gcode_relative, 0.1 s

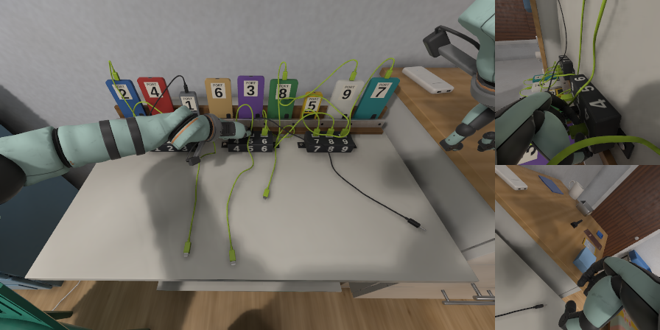R 444 -327 215, 0 0 -100, -1 -100 0, 15, tips 14 20 91, 14 59 92, 6 36 62. L 687 28 39, 74 -5 -67, 0 100 -8, 5, tips 11 -26 90, 15 -50 92, 5 -38 53. Base. Head 0 33. Camera 236 -1 435, 64 0 -77, 0 -100 0

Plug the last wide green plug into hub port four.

T1 G91 G1 X0.0 Y0.0 Z0.0 A0.0 B0.0 C0.0 S15.4
T2 G91 G1 X0.0 Y0.0 Z0.0 A0.0 B0.0 C0.0 S0.0
